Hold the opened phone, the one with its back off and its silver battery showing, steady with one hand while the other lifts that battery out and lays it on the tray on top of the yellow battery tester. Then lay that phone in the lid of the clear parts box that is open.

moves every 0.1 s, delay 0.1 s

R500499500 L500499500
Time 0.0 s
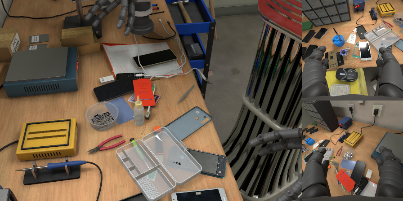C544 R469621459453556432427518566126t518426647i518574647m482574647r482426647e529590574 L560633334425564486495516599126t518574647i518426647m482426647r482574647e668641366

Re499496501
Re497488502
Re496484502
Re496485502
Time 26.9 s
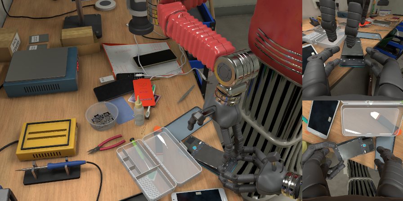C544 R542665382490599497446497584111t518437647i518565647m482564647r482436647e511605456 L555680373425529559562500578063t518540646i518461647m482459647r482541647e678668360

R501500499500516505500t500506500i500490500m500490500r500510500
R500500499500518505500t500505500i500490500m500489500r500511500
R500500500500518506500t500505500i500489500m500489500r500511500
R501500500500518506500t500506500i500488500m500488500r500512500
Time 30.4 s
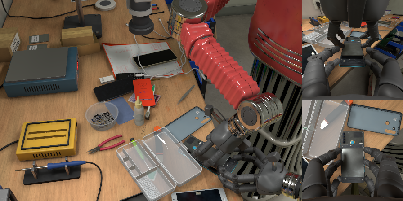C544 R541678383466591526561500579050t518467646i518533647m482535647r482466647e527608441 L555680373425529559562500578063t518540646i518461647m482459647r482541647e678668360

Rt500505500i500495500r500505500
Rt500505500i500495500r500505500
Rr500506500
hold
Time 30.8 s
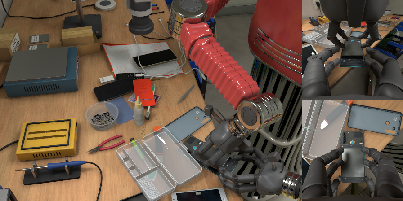C544 R541678383466591526561500579038t518473646i518528647m482535647r482467647e527608441 L555680373425529559562500578063t518540646i518461647m482459647r482541647e678668360

hold
Rm500499500r500506499
Rr500506499
Rt500503500i500495499m500495500r500505499
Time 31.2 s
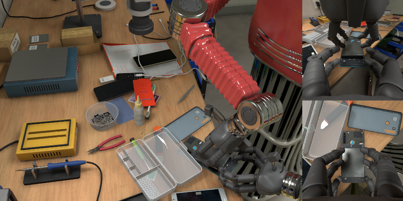C544 R541678383466591526561500579036t518474646i518526647m482535647r482469647e527608441 L555680373425529559562500578063t518540646i518461647m482459647r482541647e678668360

Rt500506499i500491498m500490499r500510498
Ri500491498
Rt500504498i500493498m500490498r500511497
Rt500495501i500507502m500491500r500506500
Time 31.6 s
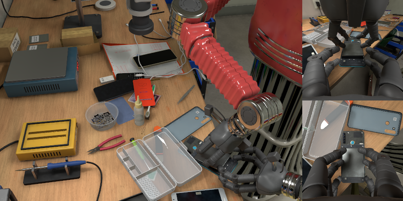C544 R541678383466591526561500579023t518480646i518518645m482533647r482469647e527608441 L555680373425529559562500578063t518540646i518461647m482459647r482541647e678668360

Ri500508502m500491500r500507499
Rm500490500r500508500
Rm500489499r500509499
Rm500488499r500511499
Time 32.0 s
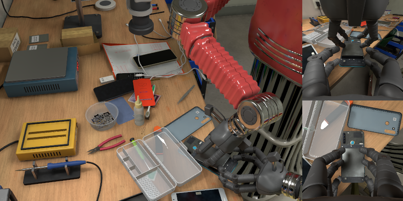C544 R541678383466591526561500579034t518475647i518525647m482531648r482468648e527608441 L555680373425529559562500578063t518540646i518461647m482459647r482541647e678668360

Ri500501500m500488498r500512498
R500501500m500487498r500513498
Rm500486497r500514497
Rm500485497r500515497
Rm500484496r500516496
Rr500517496
Rm500483495r500518495
R500500500m500482495r500519495
Rm500481494r500520494
R501499499m500480494r500521494
R501498499m500479494r500523493
R501497499501500501500m500479493
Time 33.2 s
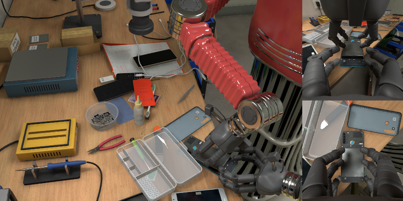C544 R541678383466591526561500579035t518474647i518526647m482531648r482468648e527608440 L555680373425529559562500578063t518540646i518461647m482459647r482541647e678667360

R502496498m500478493r500525492
R502495498m500477493
R501495499m500476492r500526491
R501496499m500475492r500527491
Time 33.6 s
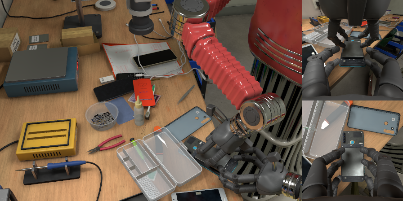C544 R542677383466590527561500579035t518474647i518526647m482531648r482468648e528607440 L555680373425529559562500578063t518540646i518461647m482459647r482541647e678667360

R501497499501500501500m500474491r500528490
R501496498m500473491r500529490
R501496498501500501500m500472490r500530489
R501495498
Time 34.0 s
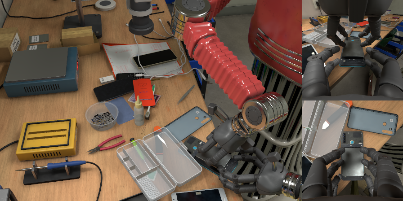C544 R542675383465590527561500579035t518474647i518526647m482531648r482469648e529606439 L555680373425529559562500578063t518540646i518461647m482459647r482541647e678667360

R502495499501500501500m500470489r500531488
R501495499m500470488r500532488
R501496499501500501500m500469488r500533487
R501496499m500468487r500534487
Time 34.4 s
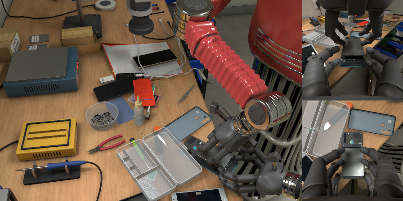C544 R543674382464589528561500579035t518474647i518526647m482531648r482469647e530605438 L555680373425529559562500578063t518540646i518461647m482459647r482541647e678667360

Rm500467487r500534486
Rm500466486r500535486
Rm500465486r500536485
Rm500464485r500537485
R500498499r500537484
R501493500m500463485r500538484
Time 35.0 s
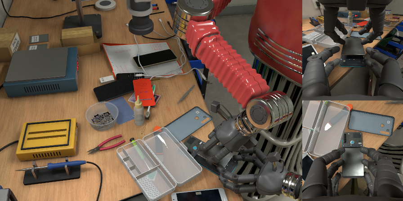C544 R543673382463589529561500579035t518474647i518526647m482531647r482469647e530605438 L555680373425529559562500578063t518540646i518461647m482459647r482541647e678667360

R501486500m500462484e499486500
R500477500r500539484e499475500
R497470500500499501500m500461484r500540483e498473501
R486470502501497501500e495470505 Lt500499500
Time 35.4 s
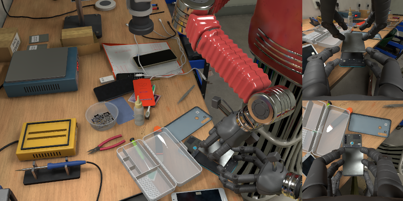C544 R543666382463588528561500579035t518474647i518526647m482531647r482469647e529597438 L555680373425529559562500578064t518540646i518461647m482459647r482541647e678668359

R471474504501495502500m500460483r500541483e489472511
R459479505501493502500m500459483e484477516
R453483505502491502500
R449483505502490503500
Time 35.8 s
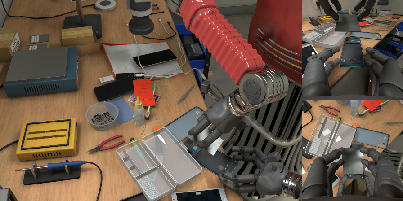C544 R530656384458587526554501584035t518474647i518526647m482531648r482469648e523587444 L555680373425529559562500578063t518539646i518461647m482459647r482541647e678667360

R449484506501490503500
R448484506501490503500
R449486506501490503500
R448489505501490502500
